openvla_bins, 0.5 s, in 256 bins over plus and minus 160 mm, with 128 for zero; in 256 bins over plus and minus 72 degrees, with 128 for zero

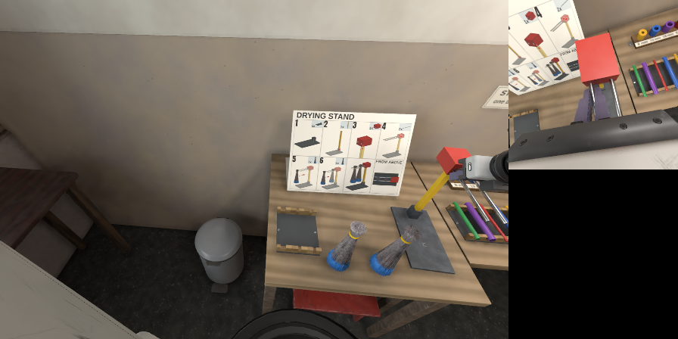R 527 18 582, 9 17 98, 99 10 -10, 7. Base. Camera 685, 0 -70 -71

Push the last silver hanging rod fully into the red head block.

128 129 128 128 128 128 76 128 128 128
